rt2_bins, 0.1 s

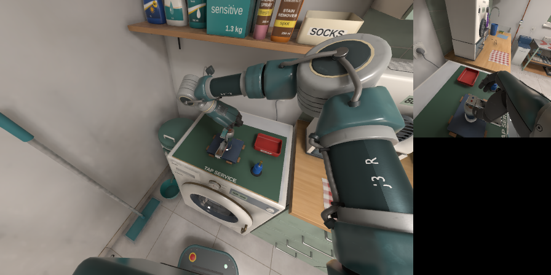R 574 11 222, 48 -12 -87, -24 -97 0, 46, tips 15 16 124, 24 78 125, 6 77 125, -10 40 66, -21 39 60. Base. Head 12 48. Camera 131 15 602, 65 13 -75, 20 -98 0

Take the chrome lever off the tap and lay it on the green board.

0 131 127 123 128 128 128 130 128 128 128 128 128 128 128 128 128 128 128 128 128 128 128 128 128 128 128 128
